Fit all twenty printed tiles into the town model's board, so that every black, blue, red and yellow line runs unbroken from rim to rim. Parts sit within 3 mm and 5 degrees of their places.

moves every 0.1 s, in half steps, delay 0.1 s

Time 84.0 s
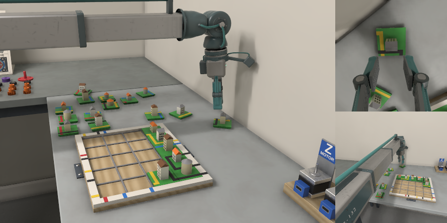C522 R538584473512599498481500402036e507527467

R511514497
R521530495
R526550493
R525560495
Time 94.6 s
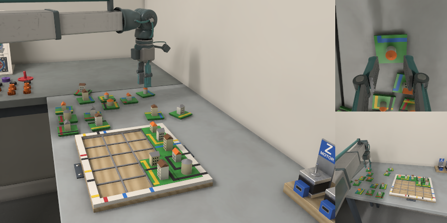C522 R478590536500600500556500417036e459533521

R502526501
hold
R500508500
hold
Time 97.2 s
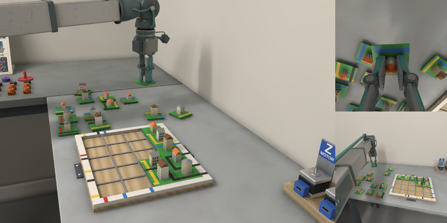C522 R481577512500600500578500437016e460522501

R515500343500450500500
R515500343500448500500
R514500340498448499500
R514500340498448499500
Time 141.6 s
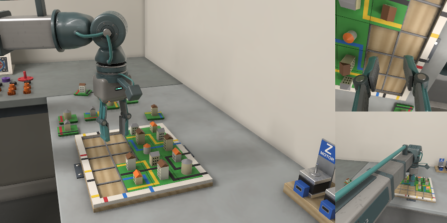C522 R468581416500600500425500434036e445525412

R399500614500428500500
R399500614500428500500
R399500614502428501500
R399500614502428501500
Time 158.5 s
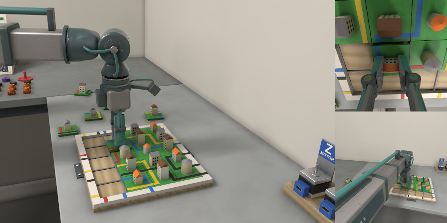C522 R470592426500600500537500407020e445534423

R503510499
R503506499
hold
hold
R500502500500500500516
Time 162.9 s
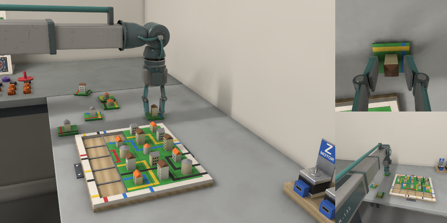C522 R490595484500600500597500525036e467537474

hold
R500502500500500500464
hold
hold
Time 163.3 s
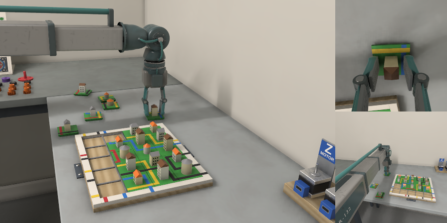C522 R490596484500600500597500525036e467538474

hold
hold
hold
hold
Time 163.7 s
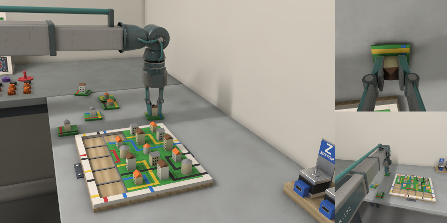C522 R490596484500600500597500525017e467538474

hold
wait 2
R500486500
R500470500
R500440500
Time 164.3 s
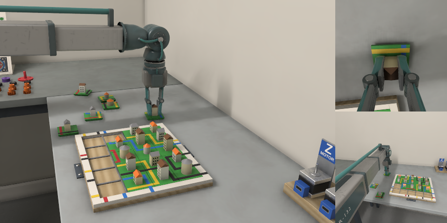C522 R490595484500600500597500525017e467538474

R499416497500504500500
R497408494500516500500
R492414485500532500500
R486440475500554500500
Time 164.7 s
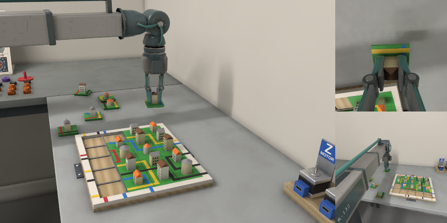C522 R489583483500600500598500521017e467528473

R481466463500574500500
R475484453500590500500
R471494447500600500500
R471498444500604500500
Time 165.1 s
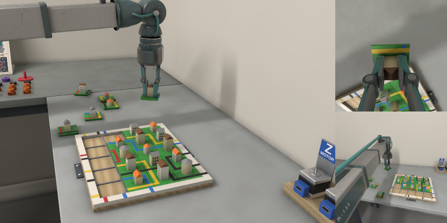C522 R486577478500600500599500483017e464522469

R471500444500606500500
R471500444500606500500
R469500443499608502500
R469500443499608502500
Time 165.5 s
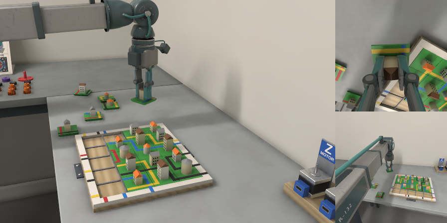C522 R482577469500600500575500434017e459522461

R469500443500608500500
R471500444500606500500
R471500444500606500500
R471500444500606500500
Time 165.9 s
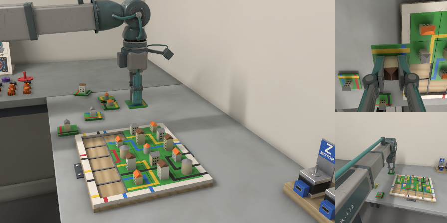C522 R477577461500600500528500404017e454522454

R469500443500608500500
R469500443500608500500
R469500443500608500500
R471500444500606500500
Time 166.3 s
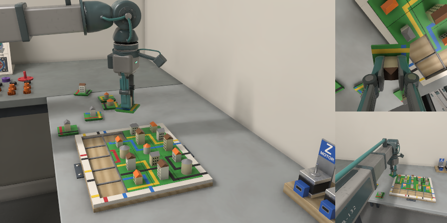C522 R472577452500600500472500404017e449522446

R471500444500606500500
R471500447500602500500
R474502450500598500500
R478510459500582500500
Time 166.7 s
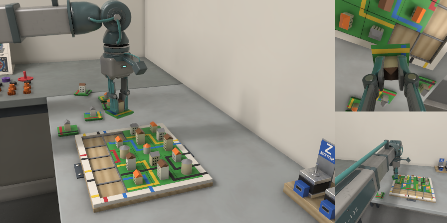C522 R467577444500600500426500433017e444522439

R484522471499562502500
R490544484499538502500
R496562491
R498564495500508500500
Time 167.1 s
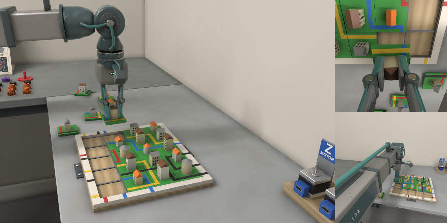C522 R465581440500600500408500461017e441524434

R499552497
R500532500
R500516500
hold
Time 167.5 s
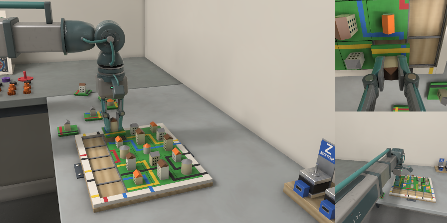C522 R465589439500600500407500463017e441531434

hold
hold
R500506500
R500512500
R500518500500502500500
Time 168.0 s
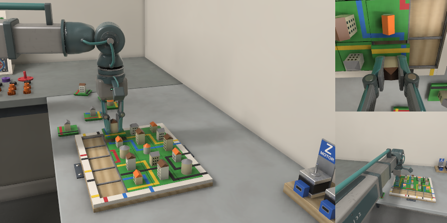C522 R465590439500600500407500463017e440532434

R500518500
hold
R503508499
R503508499
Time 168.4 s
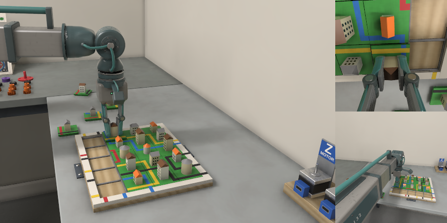C522 R465592439500600500407500463017e441534434

R502510501
R502508501
hold
hold
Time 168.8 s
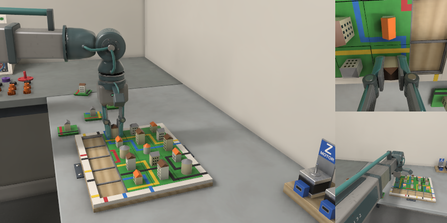C522 R465593439500600500407500463017e441535434

hold
R500502500500500500519
hold
hold
hold
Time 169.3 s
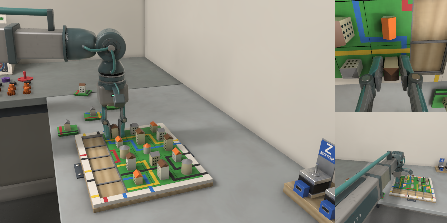C522 R465594439500600500407500463030e441536434

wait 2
R500498500
R500488500
R500472500
R499448502500498500500
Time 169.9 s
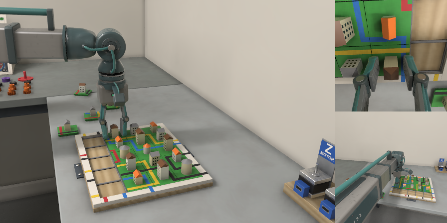C522 R465593439500600500407500463036e441535434

R497430505500494500500
R490434515500482500500
R481452528500466500500
R465472549500442500500
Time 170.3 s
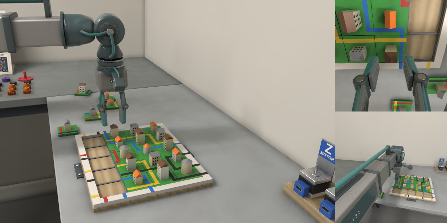C522 R465583440500600500409500459036e440528434

R452488570500422500500
R440494588500406500500
R434498596500398500500
R431500602500394500500
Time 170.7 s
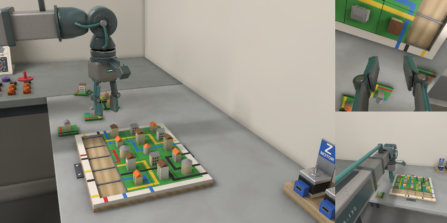C522 R458581451500600500432500427036e435525442

R429500601500392500500
R429500601502392501500
R430500599502394501500
R438502587502402501500
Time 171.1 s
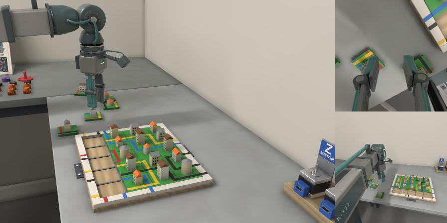C522 R447581466500600500482500402036e425525455

R449506575500416500500
R463514553500438500500
R478520534500460500500
R489518517
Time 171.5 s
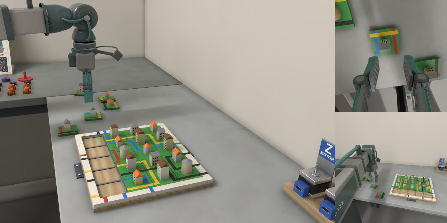C522 R440582478500600500525500403036e418526465

hold
hold
hold
hold
R506516501
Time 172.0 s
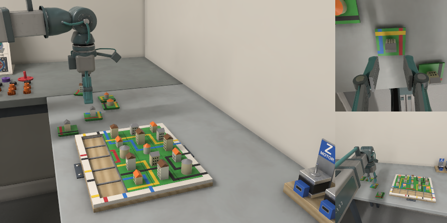C522 R439584479500600500531500405036e417528466

R512532504
R517550507
R517558507
R512554504
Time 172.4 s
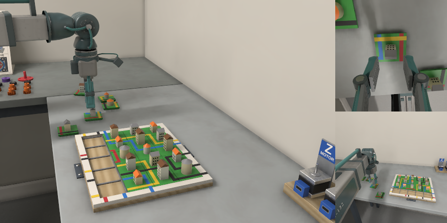C522 R441589480500600500530500405036e418531467

R506542501
R502526501
R500514500
hold
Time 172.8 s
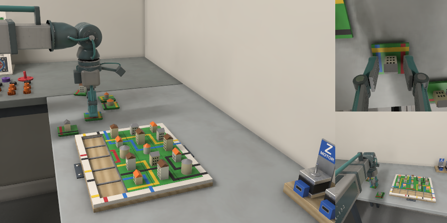C522 R442595480500600500530500405036e420537467

hold
R500502500500500500464
hold
hold
hold
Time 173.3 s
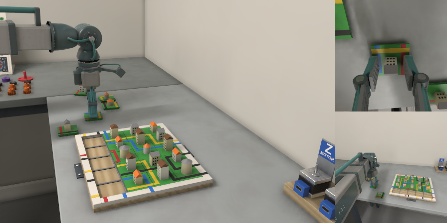C522 R442596480500600500530500405035e420537467

hold
hold
hold
hold
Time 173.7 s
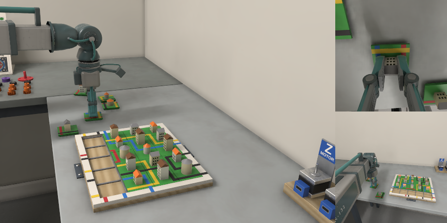C522 R442596480500600500530500405016e420538467

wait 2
R500486500
R500468500
R501436498
R503412495500502500500
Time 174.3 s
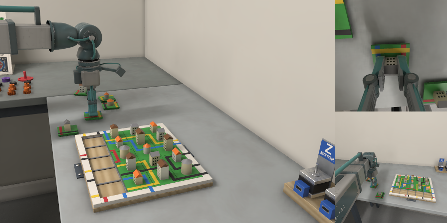C522 R442594480500600500530500405016e420536467

R507408479500510500500
R512416459500520500500
R525444427500534500500
R534468400500548500500
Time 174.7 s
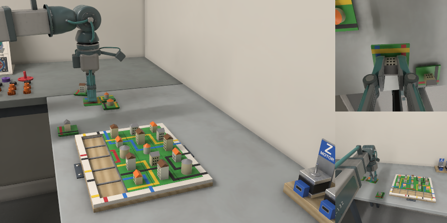C522 R442581478500600500527500404016e420525465

R542488377499556502500
R546496364500562500500
R548498356500564500500
R550500352500564500500
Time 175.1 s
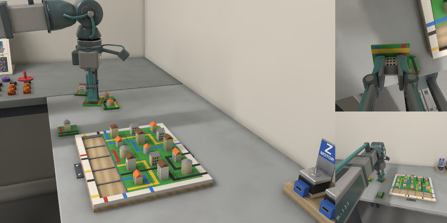C522 R448577461500600500500500400016e425522451

R550500352498564499500
R550500352498564499500
R548500351498564499500
R548500351498564499500
